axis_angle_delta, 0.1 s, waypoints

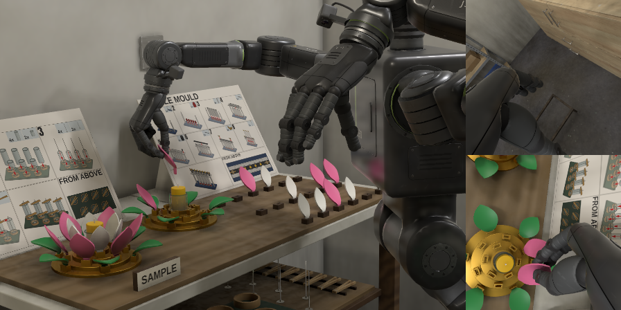R 461 -363 174, -37 -15 -92, 86 32 -40, 0, tips 15 40 124, 23 53 125, 6 53 125, -10 42 56, -22 42 51. L 243 423 317, 0 0 -100, -87 -50 0, 96, tips 15 12 123, 21 -106 124, 4 -106 125, -13 -107 122, -28 -104 102. Base. Camera 436 1410 504, -8 -98 -19, -100 8 -3

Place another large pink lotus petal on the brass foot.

right position: 2.4 7.7 -1.5; rotation: 0.00 -0.05 1.00 23.8; thumb: 0.1 1.0 -0.4; index: -0.1 -0.5 -0.2; middle: -0.1 -0.4 -0.2; ring: 0.0 -0.1 0.1; little: 0.1 -0.1 0.1
left position: 0.0 0.1 0.0; rotation: -0.09 0.28 -0.96 0.4
base: 0.0 0.0 0.0
